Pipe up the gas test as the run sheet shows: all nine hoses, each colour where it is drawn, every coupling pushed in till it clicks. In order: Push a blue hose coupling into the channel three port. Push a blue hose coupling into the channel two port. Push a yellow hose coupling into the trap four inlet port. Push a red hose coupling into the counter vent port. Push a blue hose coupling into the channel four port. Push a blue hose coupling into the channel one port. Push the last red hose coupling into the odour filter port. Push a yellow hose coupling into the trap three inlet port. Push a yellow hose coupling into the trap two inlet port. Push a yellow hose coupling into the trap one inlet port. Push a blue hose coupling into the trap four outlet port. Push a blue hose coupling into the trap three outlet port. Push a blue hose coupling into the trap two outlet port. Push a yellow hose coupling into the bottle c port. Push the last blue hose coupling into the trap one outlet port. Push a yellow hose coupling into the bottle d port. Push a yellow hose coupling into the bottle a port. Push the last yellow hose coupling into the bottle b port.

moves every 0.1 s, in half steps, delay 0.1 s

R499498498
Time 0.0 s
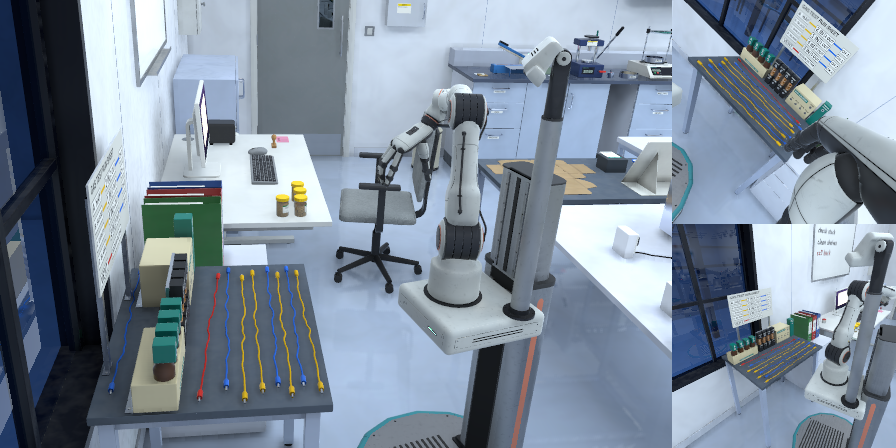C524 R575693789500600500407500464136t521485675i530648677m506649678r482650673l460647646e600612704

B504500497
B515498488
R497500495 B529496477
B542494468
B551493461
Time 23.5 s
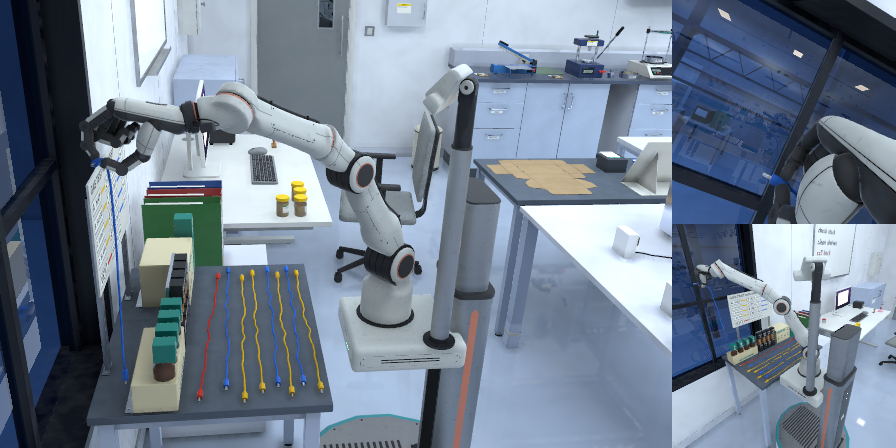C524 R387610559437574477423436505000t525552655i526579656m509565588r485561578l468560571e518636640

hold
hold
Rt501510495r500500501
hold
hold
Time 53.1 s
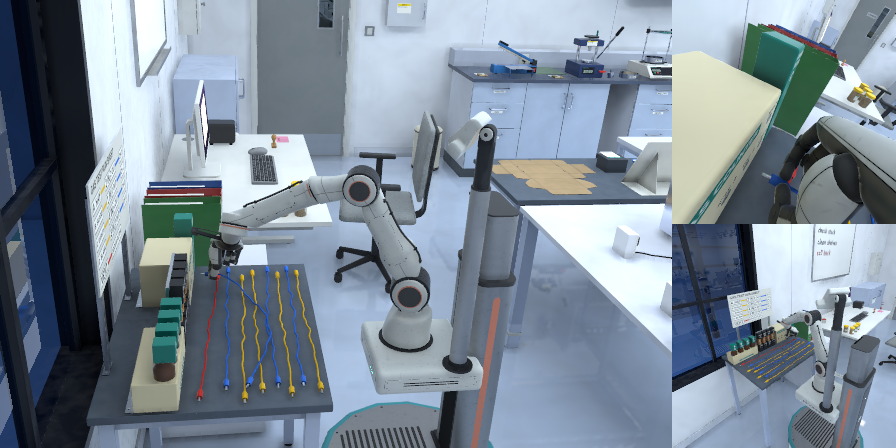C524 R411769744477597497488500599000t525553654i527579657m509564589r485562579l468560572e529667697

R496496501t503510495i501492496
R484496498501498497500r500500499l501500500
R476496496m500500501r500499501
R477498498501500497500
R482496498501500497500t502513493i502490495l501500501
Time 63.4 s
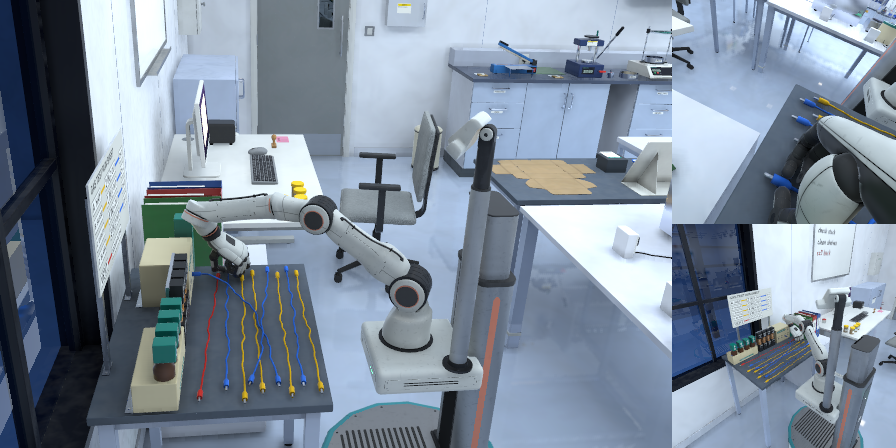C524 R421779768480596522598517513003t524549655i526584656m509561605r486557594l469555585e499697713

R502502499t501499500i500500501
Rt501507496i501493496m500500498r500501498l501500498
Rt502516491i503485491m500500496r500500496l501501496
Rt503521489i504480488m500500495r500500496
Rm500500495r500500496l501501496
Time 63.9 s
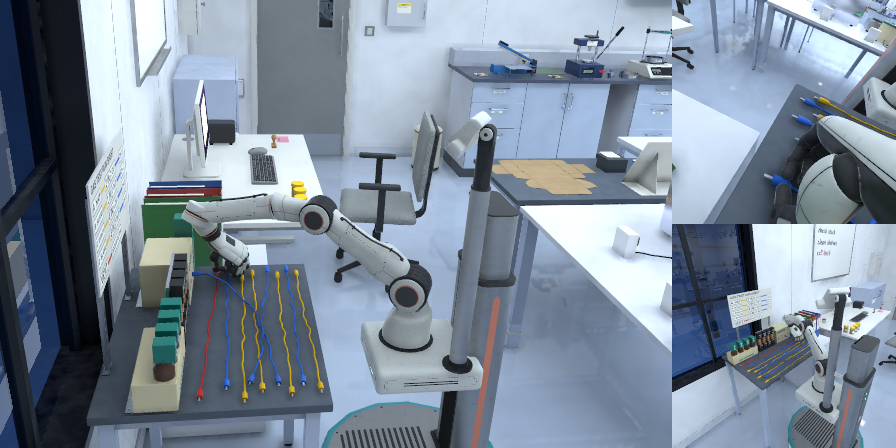C524 R421779768480596522598517513000t525553653i526580655m509561602r486557592l470556582e499697713

R502488499t503521489i504480488m500500496r500500496l501501497
R502470499t502521489m500500496r500500496l500501497
R501446497502492499500t502517491i503483491m500500496r500501496l500501497
R500428493501482497500t502513493i503487493m500500496r499501496l500501497
R501424487501472494500t500509496i499490495m500500496r499501496l500501497
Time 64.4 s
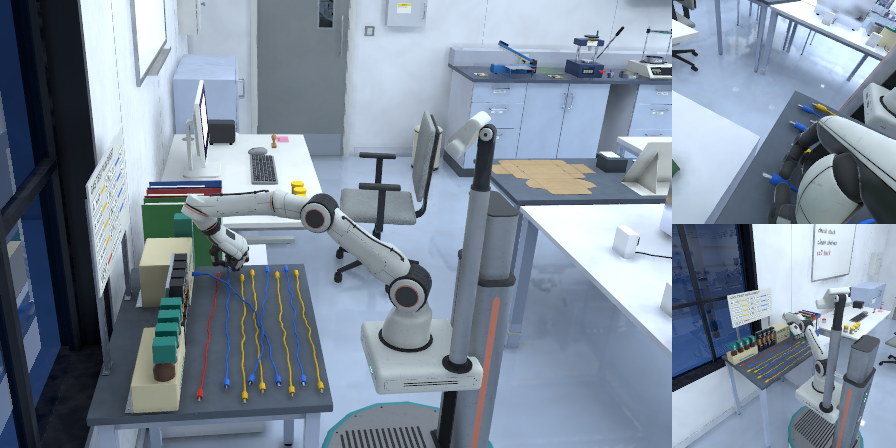C524 R421774768480596522597517515000t525554654i529580656m509562595r486557585l470558577e500696712

R501428483502468492500t500512494i497488493m500501496r500501496l500501497
R501438480503464491500t502514493i501486492l500501497
R502444477505464492500t503517491i503484490m500502498r500502498
R503452475506466494500t504519490i504482489r499502499
R504456473506466494500t504521488i505480487r499502499
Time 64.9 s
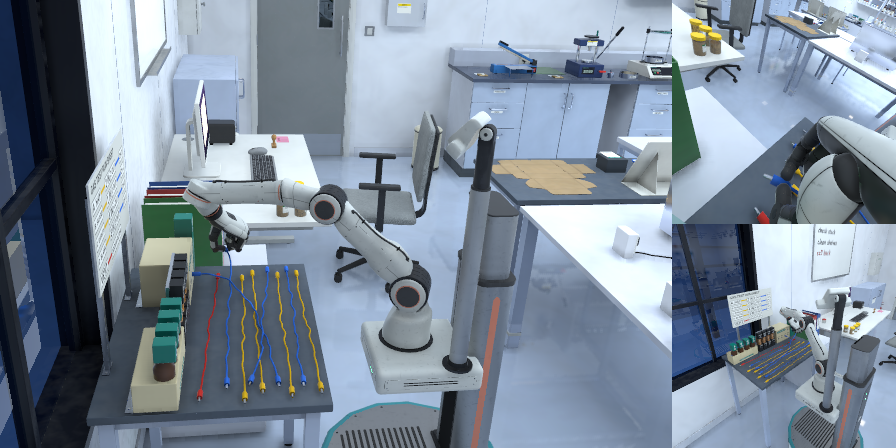C524 R420754762480597517588510547000t524553654i526580656m509563589r486559579l469560572e506686707

R505462471506466494500
R505466468506466494500
R504476466506464494500
R506484465506464494500
R506494465504466495500
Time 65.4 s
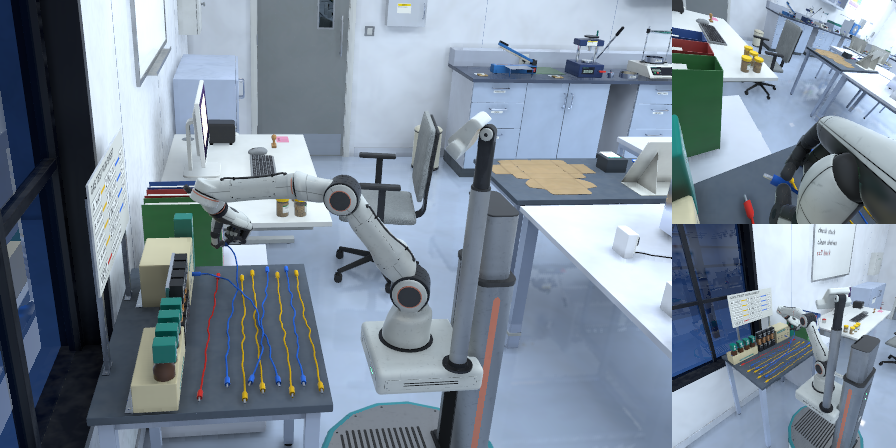C524 R421746754480597515567502574000t524553654i526580656m509564589r486561579l469560572e516676700

R504504466505466497500
R504514469508466497500
R505522471508464497500
R505528471506464498500
R505534471506464498500
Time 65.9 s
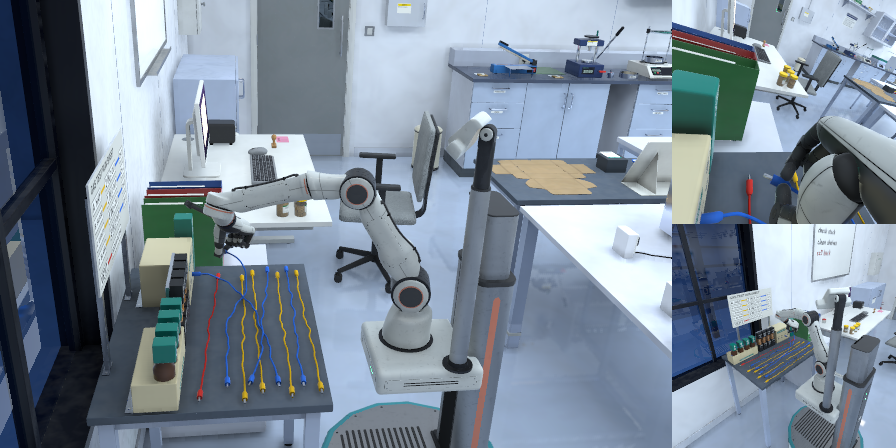C524 R422750745480597514538495592000t524553654i526580656m509564589r486561579l469560572e526668695

R506538472506466498500
R506542472507466500500
R504544473507466500500
R505544471507464500500
R493540471507468500500
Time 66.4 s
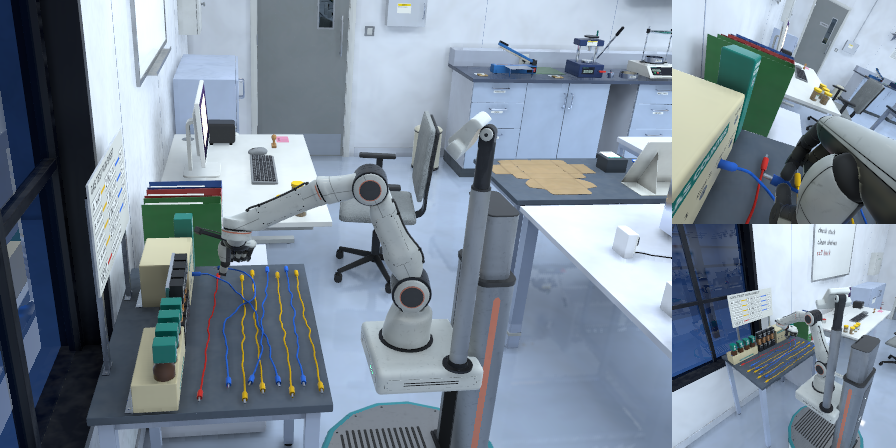C524 R422760738477596513509489599000t524553654i526580656m509564589r486561579l469560572e534664692

R474532474506474501500
R459522481503482501500
R457508490501490502500
R470500494
R486498497
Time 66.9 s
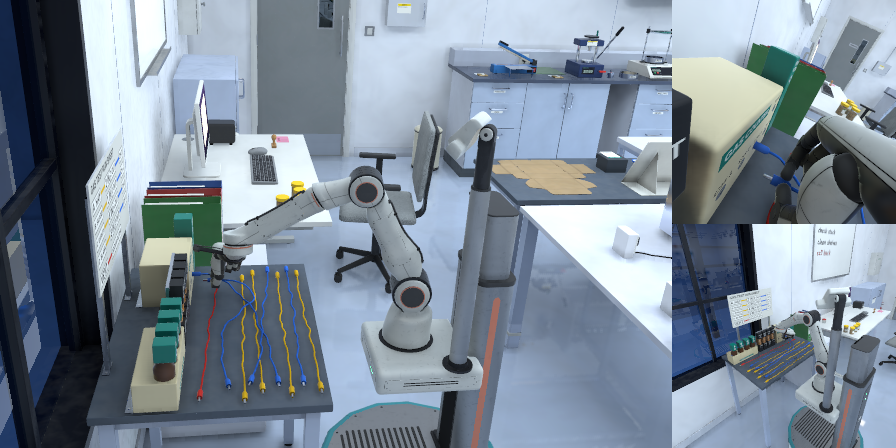C524 R413768732475596512488484598000t524553654i526580656m509564589r486561579l469560572e532665691

Rt503519490i504481488r500501500
Rt502515492i503485491m500501499r500502499l500500499
Rt502511495i502489494m500501497r500502498l500501499
Rt502508496i502491495m500501499
Rr499500500l501500500
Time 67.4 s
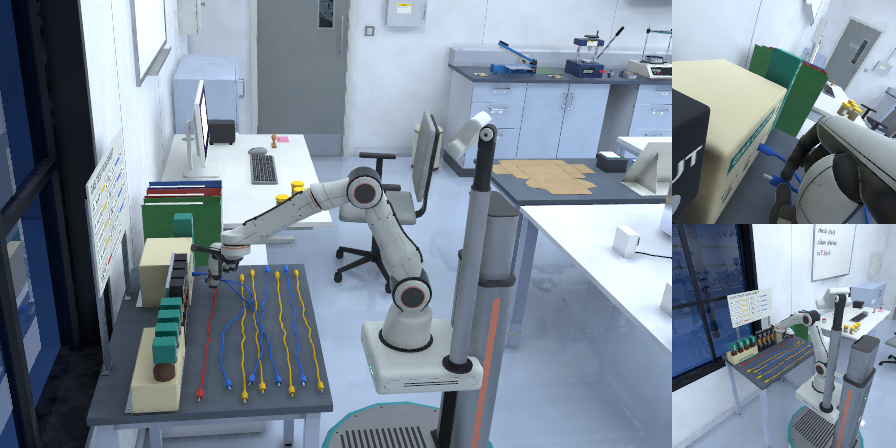C524 R412768732474596512488484598000t524553654i526580656m509565587r486562578l468560571e530666691

Rm500499501l501499501
hold
hold
R490500499498502501500
R477500498498504501500
R473500499500504500500
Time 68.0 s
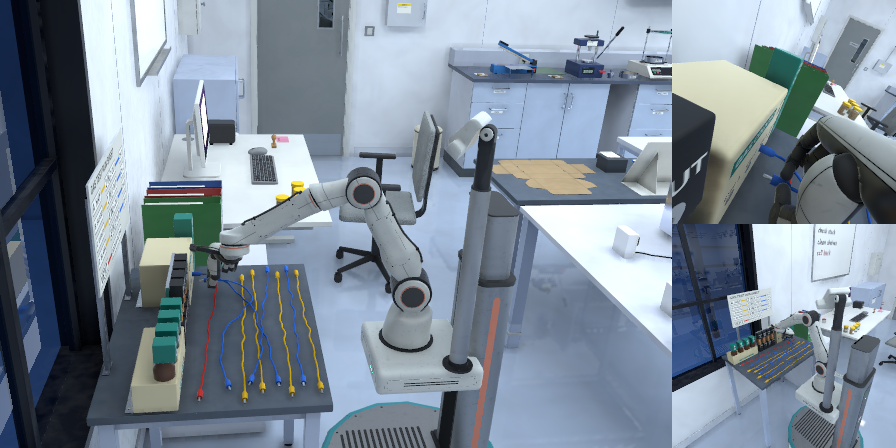C524 R410768732474596512489485598000t525553654i526580656m509564588r485562579l468560571e530666691

R477500498t501509496i502490494m500500501r500499500
R483500499t501512494i502487492
R487498499t501508496i501491494
R487496499
R487498499i502491495
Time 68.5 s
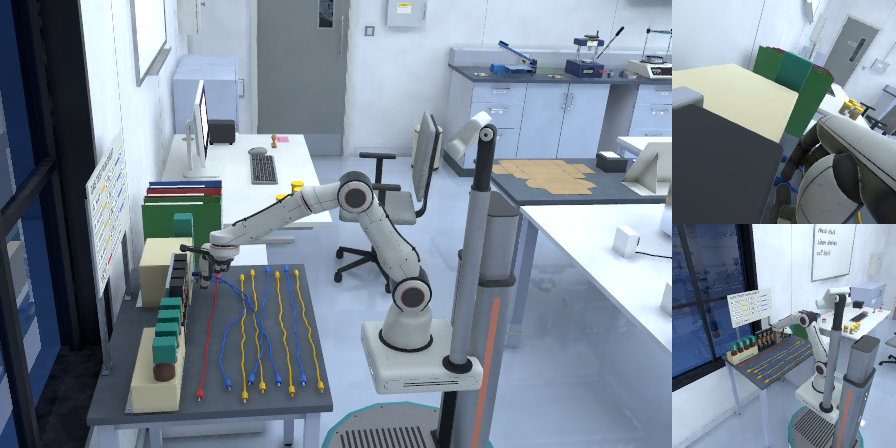C524 R405768731474596512490485598000t524553654i526580656m509564589r485561579l469560572e524669691

hold
Rt502510496i502490494
Rt502512495i502487493
Rt503514493i503485491
R497498499t504518491i504482489
R493498497500504500500t504520490i504480488
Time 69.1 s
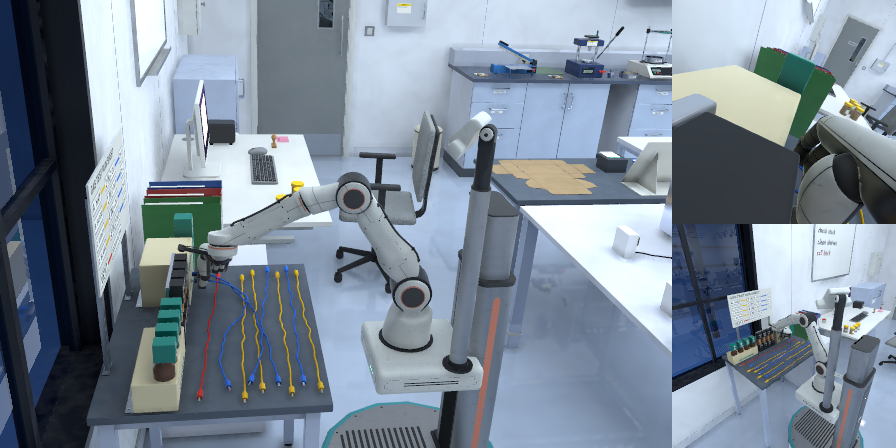C524 R404768731474596512490485598000t524553654i526580656m509564589r485561579l469560572e523670691

R489496498500510500500t504521489i505479487
R484496498500512500500
R482498498500512500500
R479498497501510502500
R479496497
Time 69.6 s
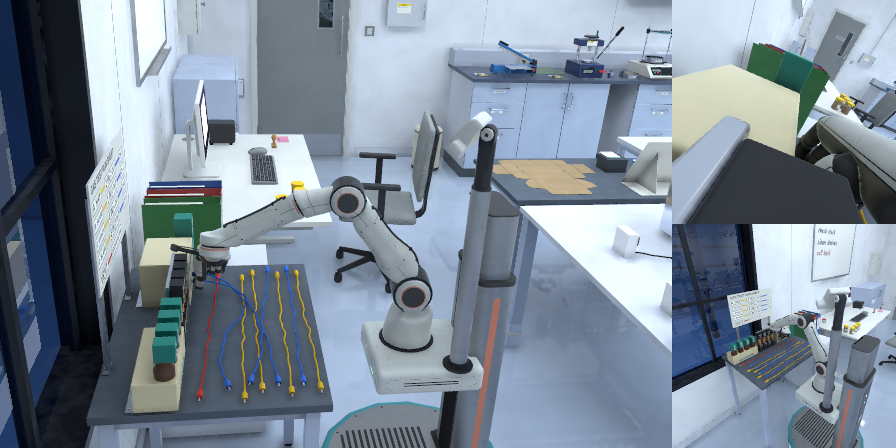C524 R401769731476596515499485599000t521554654i526580657m509564589r485561579l469560572e518673690

R479496497
R482496498500500500500
R482496498
hold
hold
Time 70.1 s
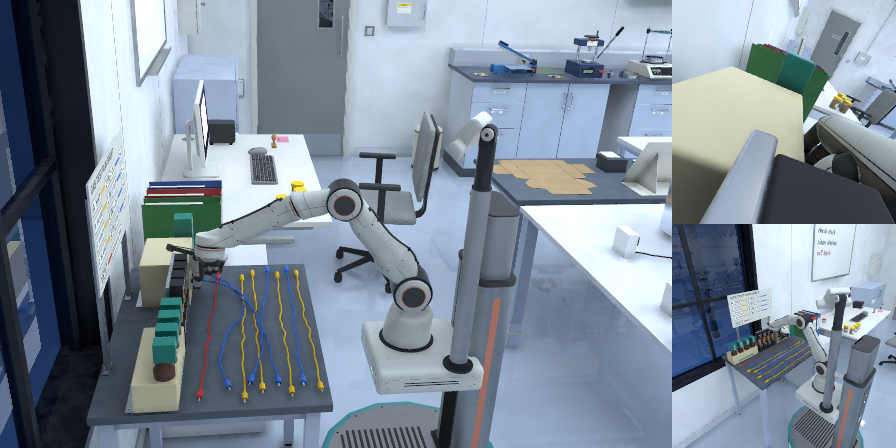C524 R400768731476596515501485599000t518554653i526580657m509564589r485561579l469560572e516675689

hold
hold
R493498500500500500500t507515492i504484490
R497498499t502505498i501494497
R500498500t499499500i499501500
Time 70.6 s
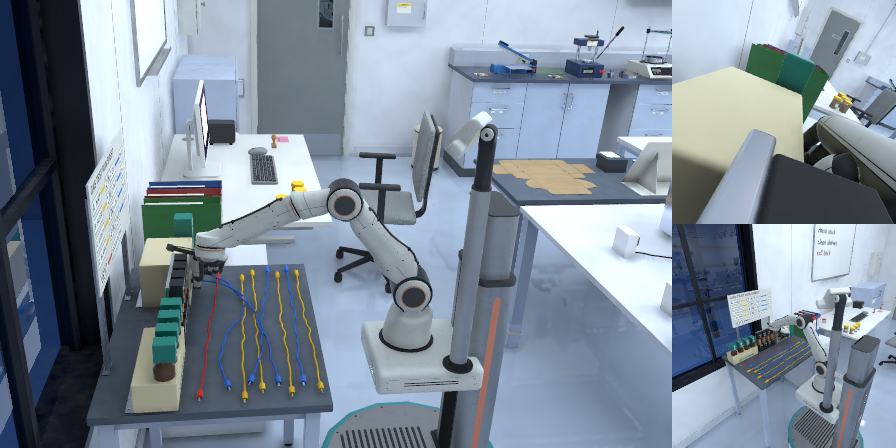C524 R400769731475596515501485599000t519554653i530579656m509564589r485561579l469560572e516675689

R503496501t500498500i497502500
R507496500t501498500i499502500
R510492501t501497500i499502500
R516476499t500496500i499504500
R525464498500504500500t501497501m500499503r500499502l500499502
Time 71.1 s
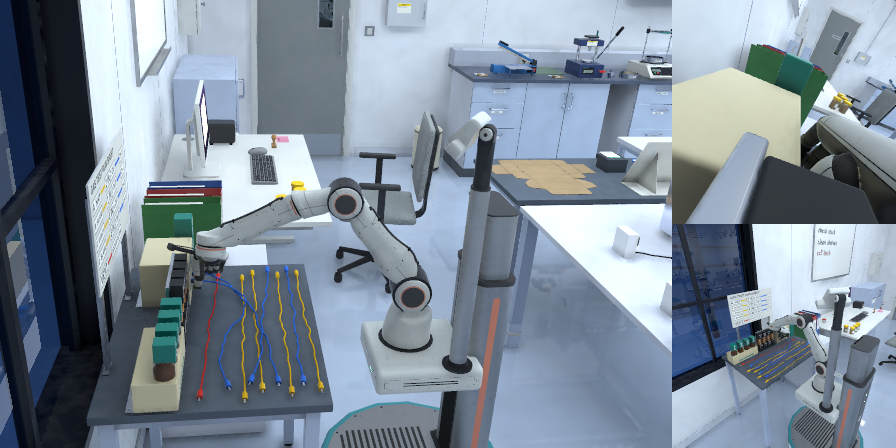C524 R401767731475596515501485599001t518551653i526583657m509564589r485561579l469560572e517674689

R536462500497514499500t503498501m500498509r500498506l500499504
R545470507497526499500t505499501m500497511l501497508
R549480513497534499500m500499510r500498509l501498505
R548486514496536501500m500500507r500500506l501500502
R546490516494538499500t501500500m500500503r500501505l502498504
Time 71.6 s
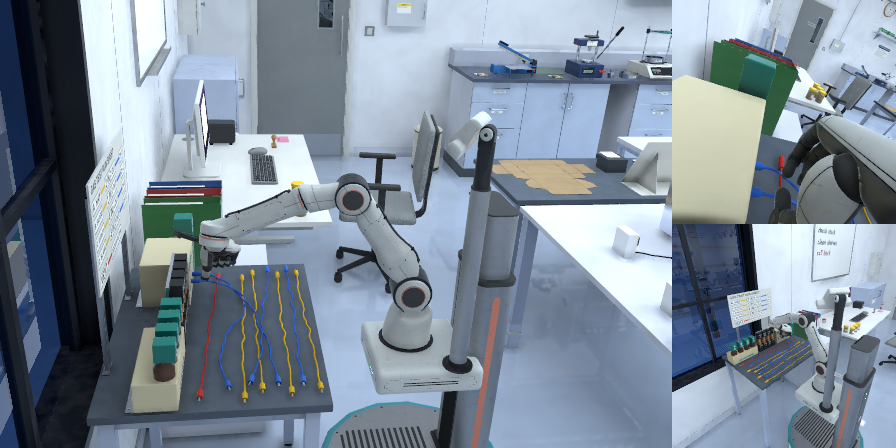C524 R412760732478596518521487597004t523548654i525586657m509561602r486558588l469556579e522671689

R546490516496538498500m500501502r500500503
R543494515497538499500l501499504
R541494516496538501500m500501502r500499502
R539498515496538501500l500501502
R534500516497538499500r500499501
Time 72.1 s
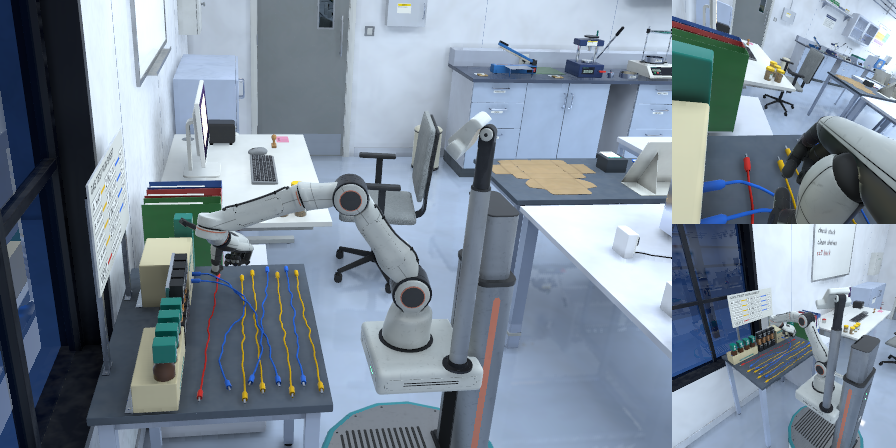C524 R423757736483596521554491584005t524548654i525586657m509562605r486558593l470555584e521671691

R532504513497538499500
R528506513496538501500
R526510514497538502500
R521514515497538502500
R518516512498538501500
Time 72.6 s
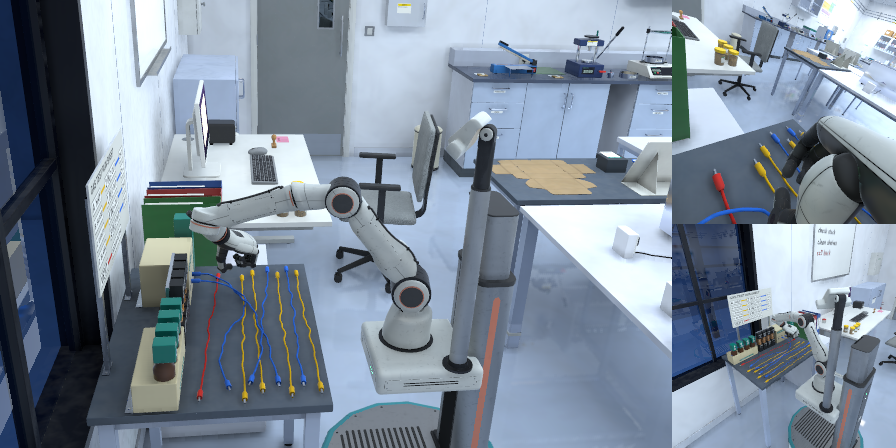C524 R431759740489597523580495560005t524548654i525586657m509562606r486557594l470556585e516675693

R515518512498538501500
R512520511497536502500
R510520512498536504500
R511520510498536504500
R511520510498532504500
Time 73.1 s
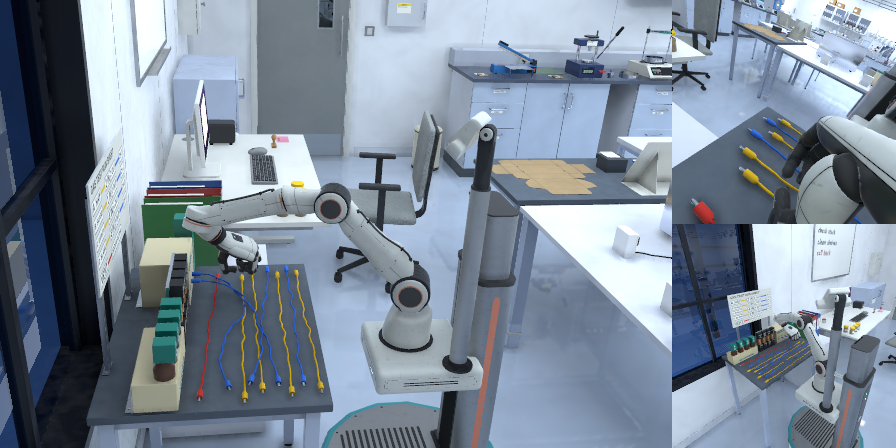C524 R435765743495597524596498529005t524548654i525586657m509562606r486557594l470556585e509681698

R508514509498526501500
R506508506498518501500
hold
hold
hold
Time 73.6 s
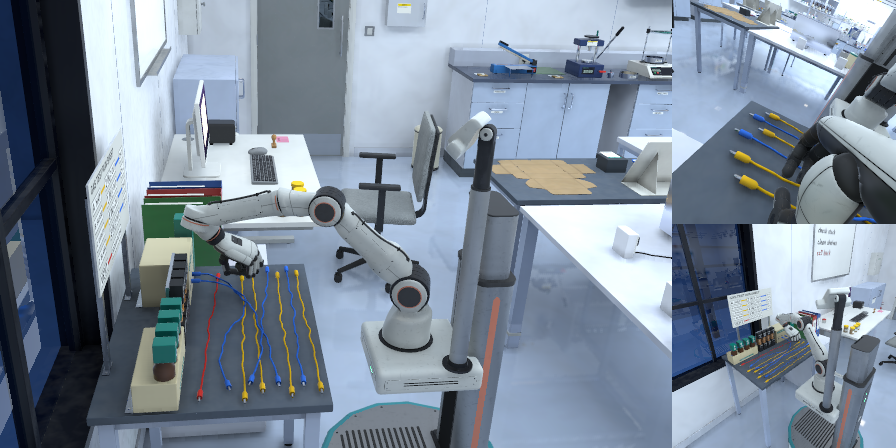C524 R436768744497597524599500512005t524548654i525586657m509562606r486557594l470556585e505686702

R501508516
R499518532
R498526544501500502500
R497530547
R497532535
R499530520
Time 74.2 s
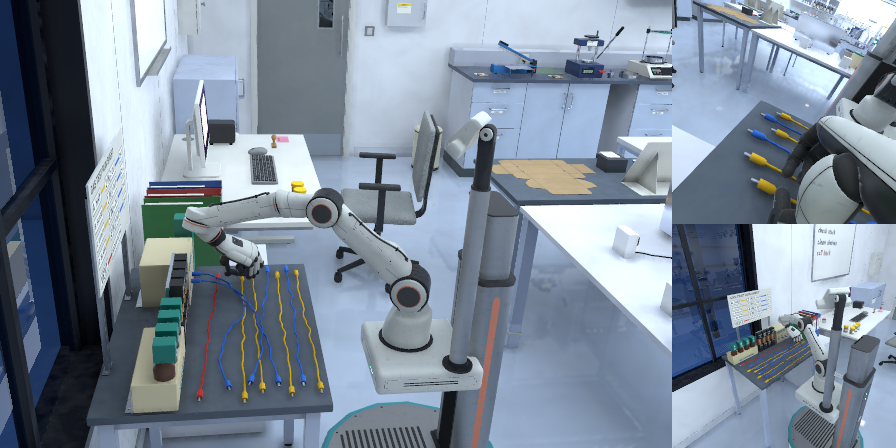C524 R436772752497597524599500512005t524548654i525586657m509562606r486557594l470556585e503689705

R502526506
R503520501
hold
R502500499
hold
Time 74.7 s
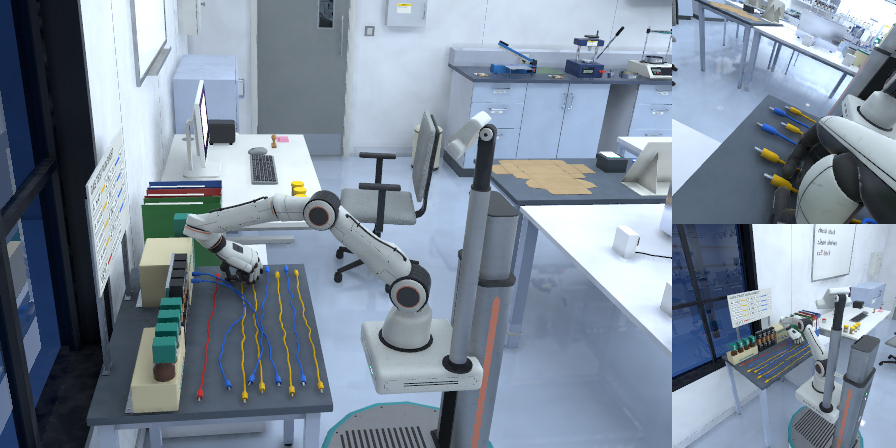C524 R435780755497597524599500512005t524548654i525586657m509562606r486557594l470556585e502691707

hold
Rt500504500i500495500
hold
Rt500504500i500495500
Rt500499500i500499499
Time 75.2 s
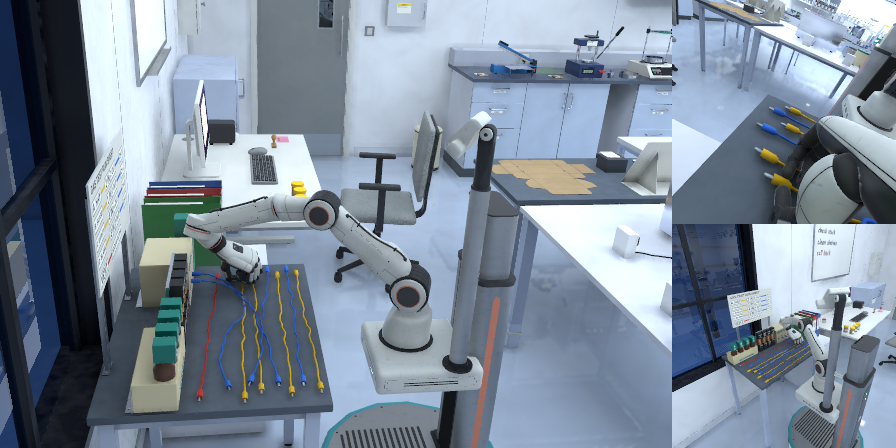C524 R435780755497597524599500512000t524551654i525583657m509562606r486557594l470556585e502691707

Rt502507497i502491496m500500498r500500498l500500498
Rt502516492i503483491m500499495r500500496l501500496
Rt503522488i504478487r500500496l501501496
Rt503522489m500500495r500500496l501501496
R502488499i504480488m500500495r500500496l501501496
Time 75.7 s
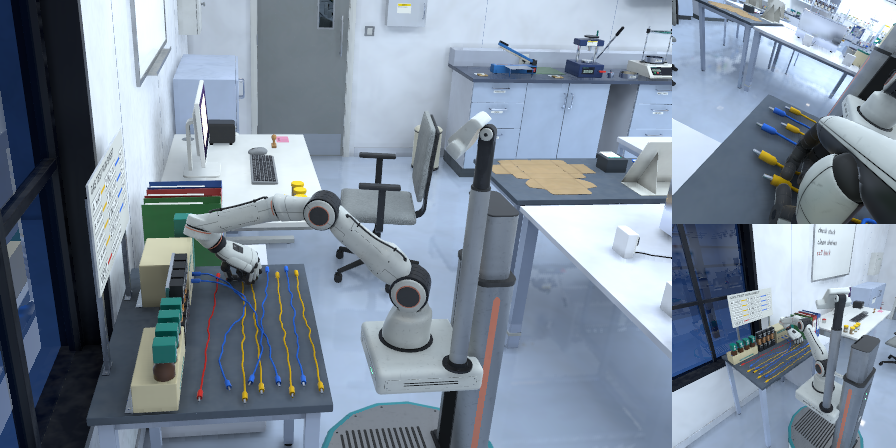C524 R435780755497597524599500512000t524553653i527579656m509561601r486557590l470556581e502691707

R502470499m500500496r500501496
R499446496500492500500t504522488i503479487m500500496r500501496l500501497
R499424491500482500500m500500496r500501496l500501497
R496416483500474500500m500500496r500501496l500501497
R496422476502468499500m500501496l500501497
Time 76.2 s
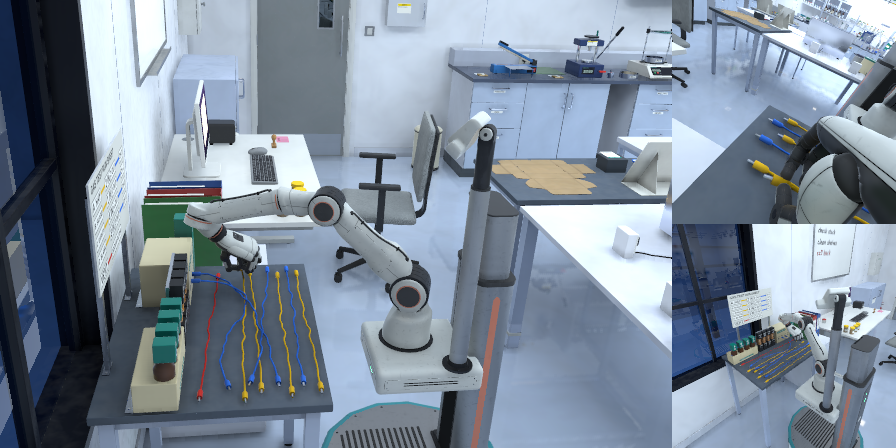C524 R435767754494597523598501521000t524553654i526579656m509561593r486558583l470558575e505687705

R498438471502464499500r499502498l500501498
R495450467500464500500m500502498r499502498
R495464463500464500500
R495478460502464499500
R497492454503466501500
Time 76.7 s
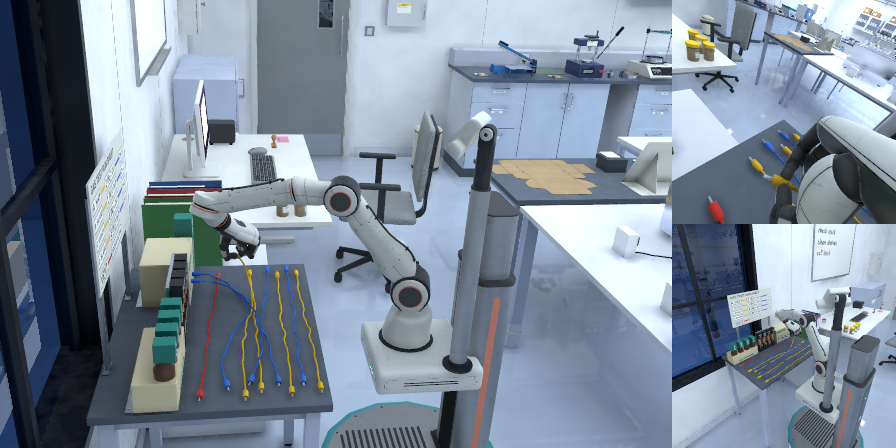C524 R432753745487597520585500553000t524553654i526579656m509564589r486560580l469559572e515676698

R496502453501466502500
R497512452500464500500
R496518450500464500500
R496520450498466501500
R497520452498466501500
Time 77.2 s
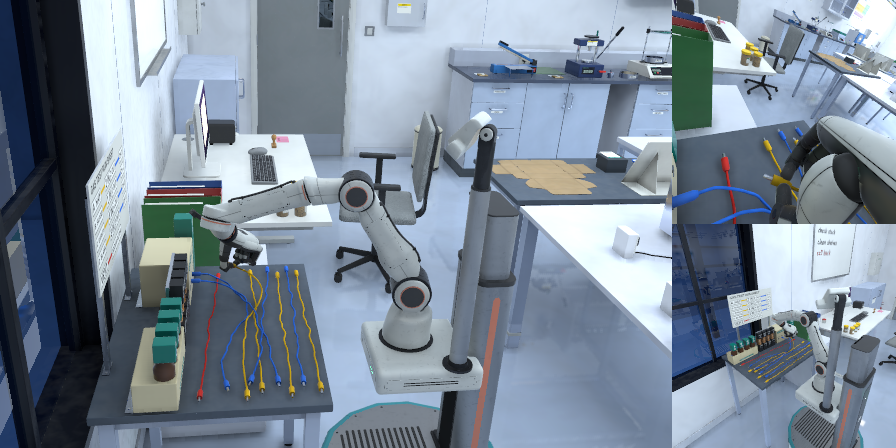C524 R430755733482597517565499576000t524553654i526579656m509564589r486560580l469559572e525669691

R497520454498464501500
R497520454498464501500
R498518456500464500500
R498518456500464500500
R497518459498464501500
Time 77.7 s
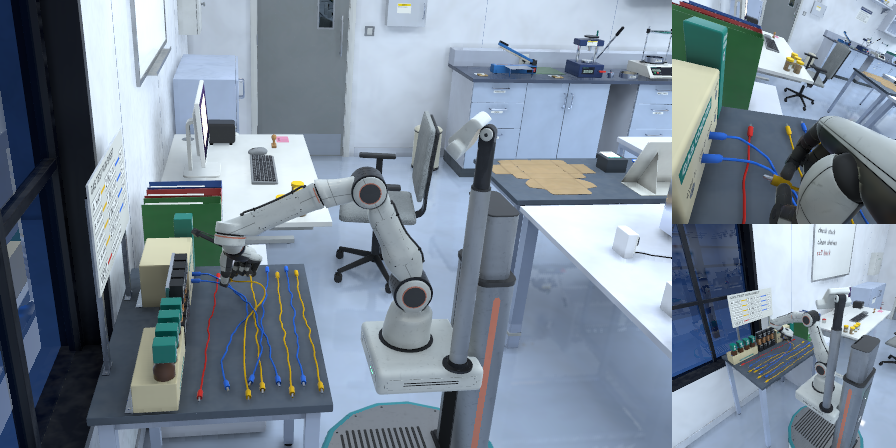C524 R428761720478597509536499593000t524553654i526579656m509564589r486560580l469559572e533665688

R494518458498464501500
R495518460498464501500
R494518458498464501500
R485516462499468503500
R467512467499474503500
